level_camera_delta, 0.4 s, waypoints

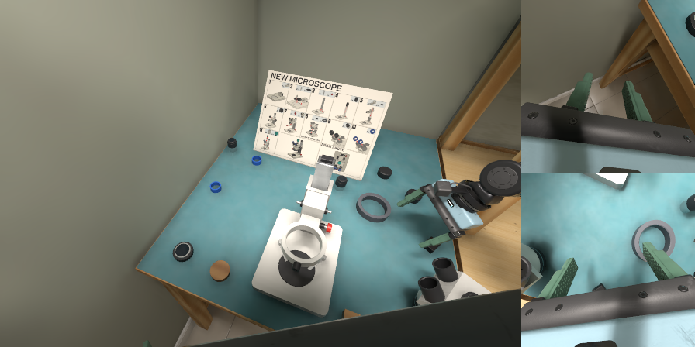R 388 532 326, -42 90 9, -20 -19 96, 99. L -268 639 65, -32 72 62, 85 -8 52, 46. Base. Head -8 47. Camera 647, 0 73 68, 100 0 0

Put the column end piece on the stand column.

R591563491497467453500 E499500
